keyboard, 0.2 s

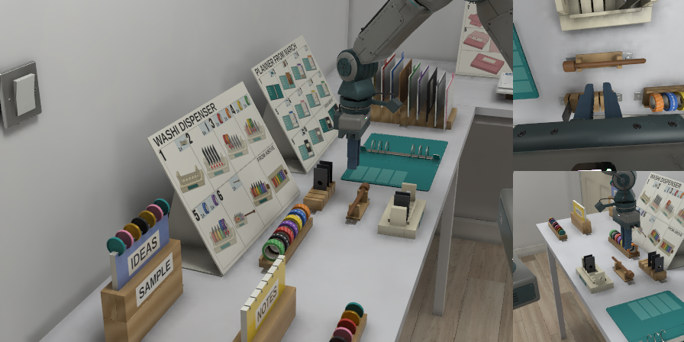R 211 617 1530, 1 100 0, -35 0 -94, 13. Camera 1515, 0 38 92, 100 1 0

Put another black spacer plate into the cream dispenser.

> a34 f1 w27 e1
